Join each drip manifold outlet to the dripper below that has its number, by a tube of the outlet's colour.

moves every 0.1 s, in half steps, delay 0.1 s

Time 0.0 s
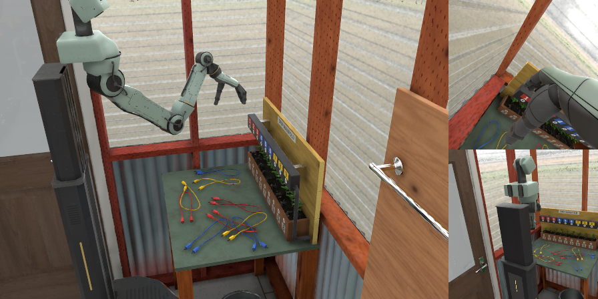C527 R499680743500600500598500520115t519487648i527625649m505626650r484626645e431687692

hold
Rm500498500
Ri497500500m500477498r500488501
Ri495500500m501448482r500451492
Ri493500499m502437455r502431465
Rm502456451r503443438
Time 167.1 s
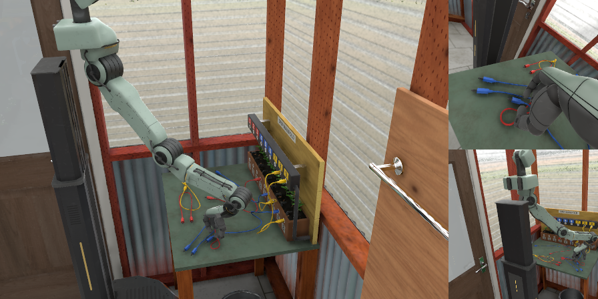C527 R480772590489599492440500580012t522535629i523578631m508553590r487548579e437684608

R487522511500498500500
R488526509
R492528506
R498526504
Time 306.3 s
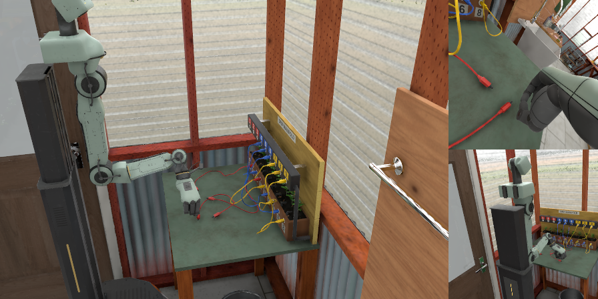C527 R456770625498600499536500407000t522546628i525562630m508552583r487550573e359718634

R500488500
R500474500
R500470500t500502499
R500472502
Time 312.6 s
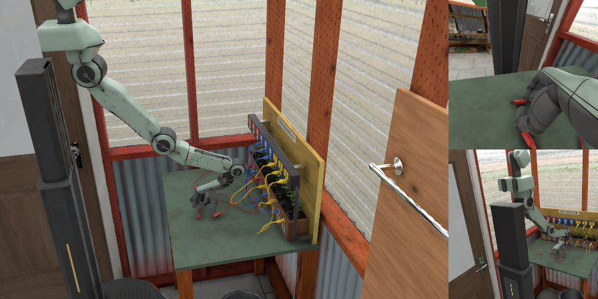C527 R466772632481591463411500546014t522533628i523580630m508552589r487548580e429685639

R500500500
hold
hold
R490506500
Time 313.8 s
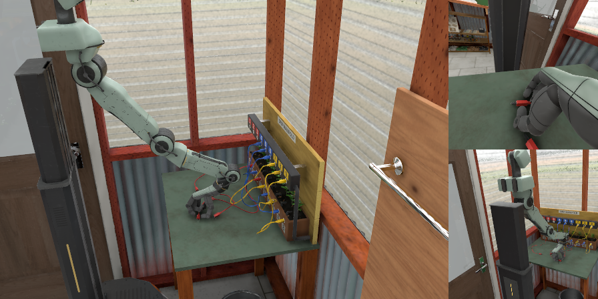C527 R461780632482591462410500544014t522533628i523580630m508552589r487548580e428686639

hold
hold
R500500500t500503500i500497500
R500496500t500505500i501495500
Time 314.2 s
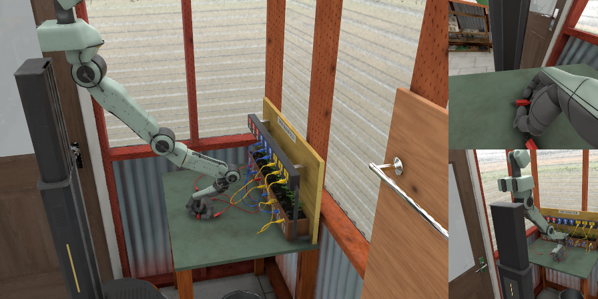C527 R461781632482591462410500544014t522533628i523579630m508552589r487548580e428686639

hold
Ri501495500
R498498500i500495500
Rt500501500i500495500
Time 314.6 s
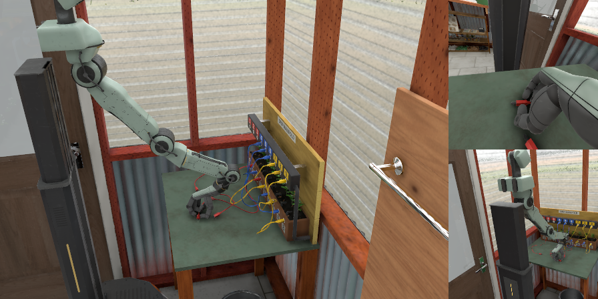C527 R461780632482591462410500544006t522538628i524573630m508552589r487548580e427687639

R500498500t500502500i500495500
Rt500503500i501495500
Rt500504500i501495500
Rt500504498i500497498r500500499
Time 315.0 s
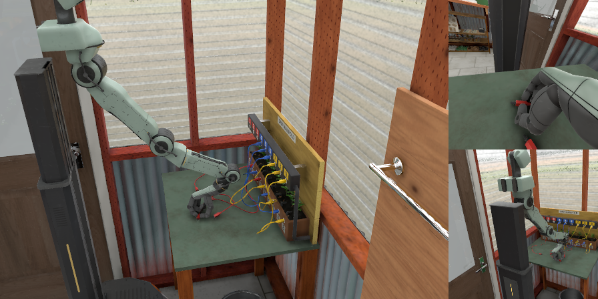C527 R461780632482591462410500544002t522539629i525568631m508552589r487548580e427687639

R500498500t501513494i502489493m500500497r500500497
R500496500t503520488i504482487m500500496r500500496
R500490500t503522487i505480486m500500496r500500496
R498484500t503521488i505480487m500500496r500500496
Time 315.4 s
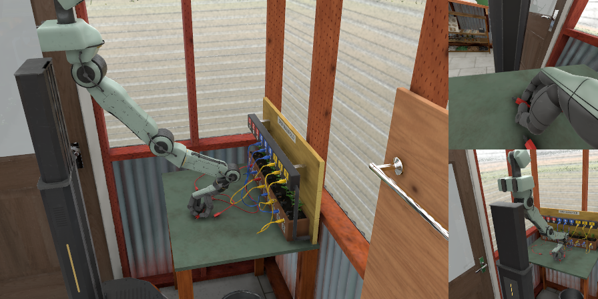C527 R461779632482591462410500544000t523541628i525567630m508553586r487548576e426688639

R500480500t502517492i504483490m500500496r500500497
R502482500t501516492i503484491m500500496r500501497
R502490500m500500496r500501497
Rm500500496r500501497
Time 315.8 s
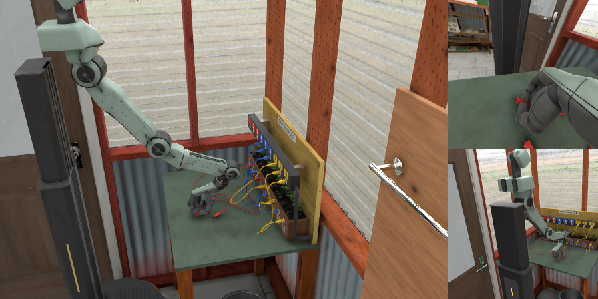C527 R461775632482591462410500544000t523541628i525566631m508553581r487549573e423689639

hold
Rt502516492m500501497r500501498
hold
hold
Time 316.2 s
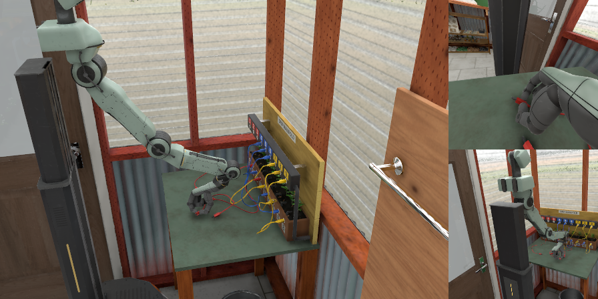C527 R461775632482591462410500544000t522542628i526567631m508553577r487550569e423689639

Ri502484489r500502499
hold
Rt501509496i501490494r500500499
Rt500501500i501499500r500499501
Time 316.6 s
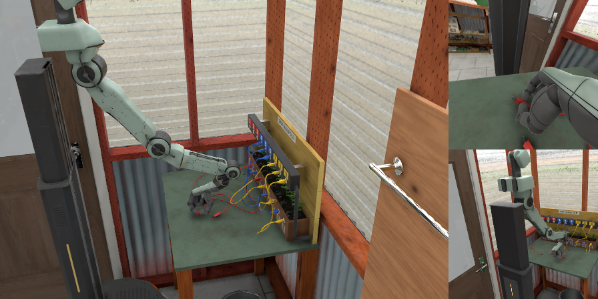C527 R461775632482591462410500544000t522542628i525567631m508554576r487552568e423689639

Rt500499500i501500500
Ri501501500r500499501
Rt500499500
Rt500499500i500502500
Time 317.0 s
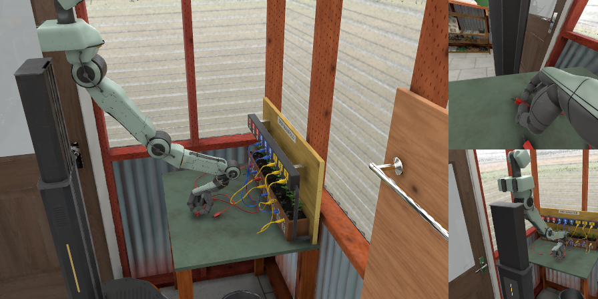C527 R461775632482591462410500544001t522540629i526568632m508554576r487550569e423689639

Rt500496500i500505500
Rt500493499i499510499m500499506r500499505
Rt500494500i498508499m500498509r500499507
Rt500498500m500498509r500499507
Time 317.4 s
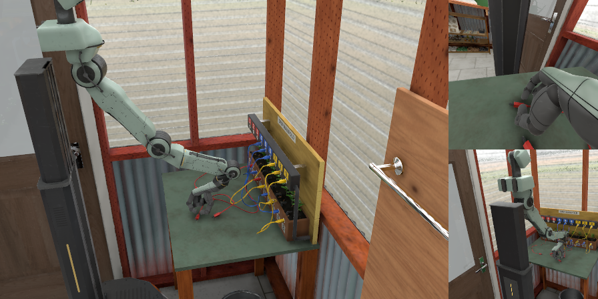C527 R461775632482591462410500544010t522535628i525575631m508553580r487549572e423689639

Rm499500507r500499505
Rt500501500r500499504
Rm500501503
hold
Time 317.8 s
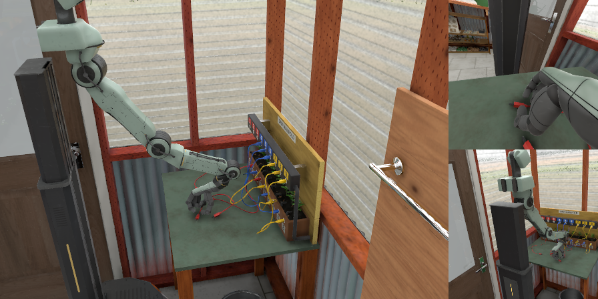C527 R461775632482591462410500544011t522535628i524578631m508552589r487548579e423689639

hold
R502498498
R504498498500504498500
R506496498500512494500
R506496498500522492500
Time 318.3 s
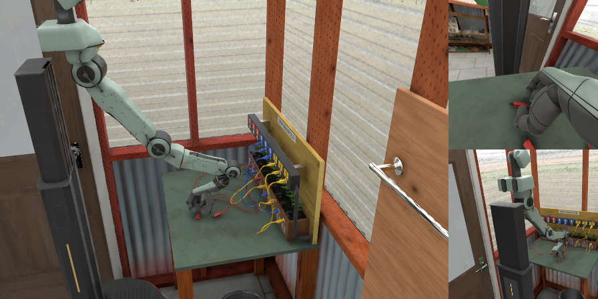C527 R462775632482591463411501546011t522535628i524578631m508552589r487548579e423690638

R504494496500534490500
R500494492500546490500
R498494490500556490500
R498494492498560492500
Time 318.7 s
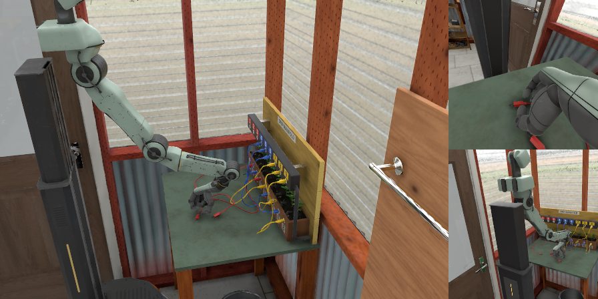C527 R462773631479592468429508570011t522535628i524578631m508552589r487548579e418693632

R498494492498562492500
R498494492496562492500
R496496494496562492500
R496498494496562492500
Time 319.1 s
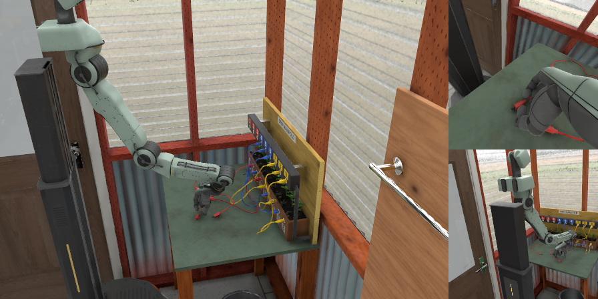C527 R462772630472593478470513595011t522535628i524578631m508552589r487548579e408698627

R496500492496562490500
R494500490496562490500
R494500490498562492500
R494500490502562492500
